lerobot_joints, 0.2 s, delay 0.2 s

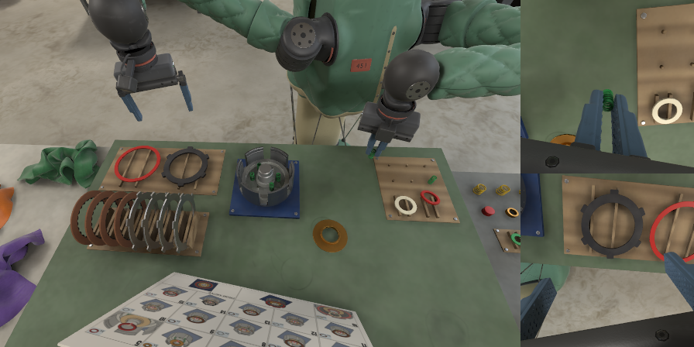R joints 54 130 -40 124 120 -93 5, 326 -666 231, 0 0 -100, 0 -100 0, 110. L joints 107 11 -87 115 -72 89 -112, 502 -188 129, 0 1 -100, 59 81 0, 11. Torso joints 476. Camera 838 -536 629, -56 10 -82, 24 97 -5
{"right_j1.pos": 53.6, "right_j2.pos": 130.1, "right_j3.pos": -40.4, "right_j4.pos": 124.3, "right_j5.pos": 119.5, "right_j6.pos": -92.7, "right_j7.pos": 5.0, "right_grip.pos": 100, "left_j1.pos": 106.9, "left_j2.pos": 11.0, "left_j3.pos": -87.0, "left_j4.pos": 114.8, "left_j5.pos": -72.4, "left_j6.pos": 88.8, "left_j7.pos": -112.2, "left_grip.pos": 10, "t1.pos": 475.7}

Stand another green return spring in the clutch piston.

{"right_j1.pos": 53.7, "right_j2.pos": 130.1, "right_j3.pos": -40.3, "right_j4.pos": 124.4, "right_j5.pos": 119.6, "right_j6.pos": -92.7, "right_j7.pos": 5.1, "right_grip.pos": 100, "left_j1.pos": 108.0, "left_j2.pos": 0.3, "left_j3.pos": -86.4, "left_j4.pos": 104.6, "left_j5.pos": -71.9, "left_j6.pos": 88.8, "left_j7.pos": -111.5, "left_grip.pos": 0, "t1.pos": 475.4}
